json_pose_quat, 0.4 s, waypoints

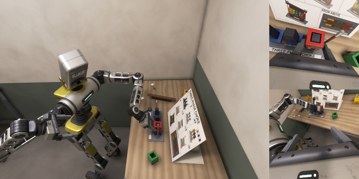R 246 -263 395, 38 72 -58, 83 -54 -13, 110. L 545 111 89, 63 25 -74, 36 -93 -1, 59. Base. Camera 779 -536 988, -38 68 -63, 90 43 -8
{"right": {"position": [0.246, -0.263, 0.395], "rotation": [0.265, -0.795, -0.398, -0.372], "gripper": 0.110}, "left": {"position": [0.545, 0.111, 0.089], "rotation": [0.070, -0.917, -0.168, -0.355], "gripper": 0.059}, "base": [0.000, 0.000, 0.000]}

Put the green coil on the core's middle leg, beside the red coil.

{"left": {"position": [0.532, 0.103, 0.124], "rotation": [0.059, -0.925, -0.144, -0.348]}}
